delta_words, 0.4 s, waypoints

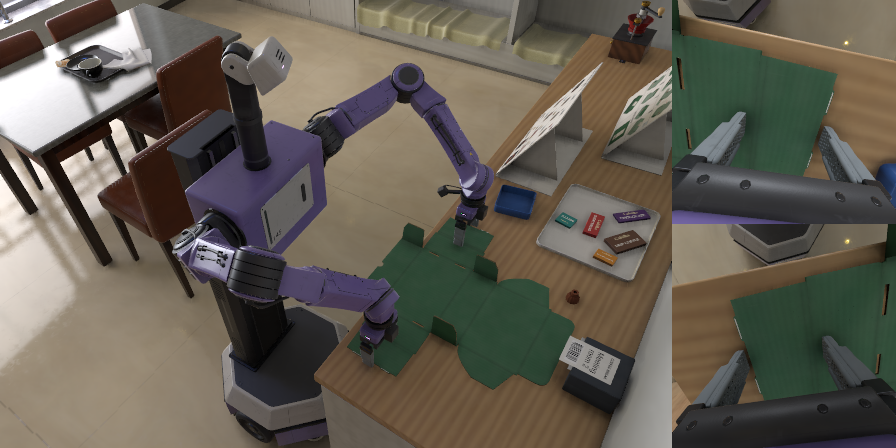R 45 1157 715, 2 100 3, 59 -4 81, 92. L 328 1157 1100, -2 100 -3, 59 3 81, 92. Base. Camera 1174, -4 71 71, 100 6 0

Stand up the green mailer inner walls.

R right 5 up 4 away 7 tipaway 0 L left 5 up 4 near 7 tipaway 0 B500500500
